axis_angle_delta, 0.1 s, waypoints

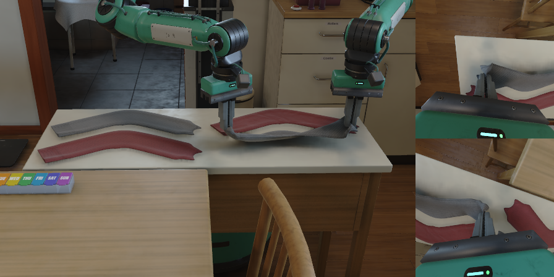R 645 14 871, -1 2 -100, 47 -88 -2, 3. L 638 313 871, 0 -1 -100, -13 -99 1, 3. Base. Camera 1650 -73 1377, -88 4 -48, 4 100 1

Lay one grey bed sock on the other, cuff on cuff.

right position: -0.1 -0.3 0.2; rotation: -0.47 -0.60 0.65 0.2; gripper: 0.2
left position: -0.1 -0.2 0.2; rotation: 0.00 0.04 1.00 0.3; gripper: 0.0
base: 0.0 -0.1 0.0
